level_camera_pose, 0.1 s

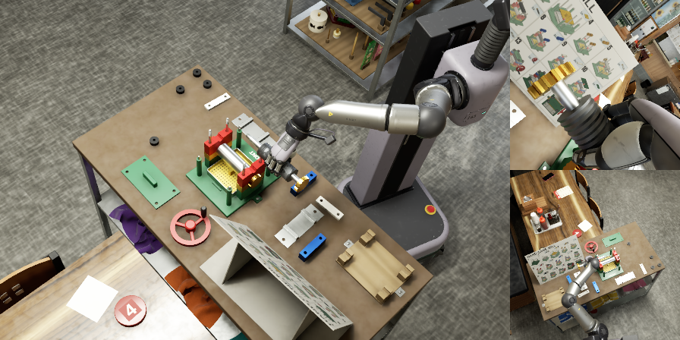R 159 1419 932, -1 100 2, -72 1 -69, 23, tips 12 23 106, 20 61 105, 2 58 108, -12 61 105. Base. Camera 1646, 5 84 54, 100 -6 0
R540855483499600502428501431023t500500500i500500500m500500500r500500500 B500500500

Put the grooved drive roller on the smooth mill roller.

R528851494498600503428501431008t501536487i498483495m501485494r501487496
